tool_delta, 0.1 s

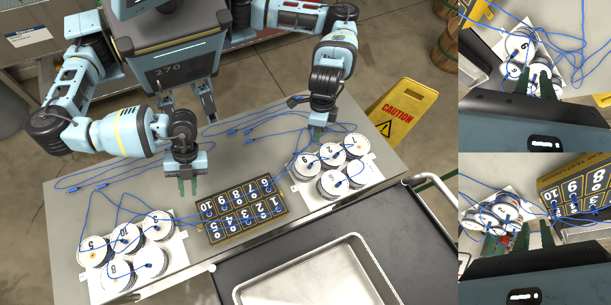R -127 712 227, -4 87 -50, 99 12 12, 22. L 273 722 415, 15 96 -24, 41 16 90, 22. Base. Camera 876, -1 90 44, 100 1 0

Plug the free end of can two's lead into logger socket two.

R519446507505513473500 L530497503503516487500 B500500500
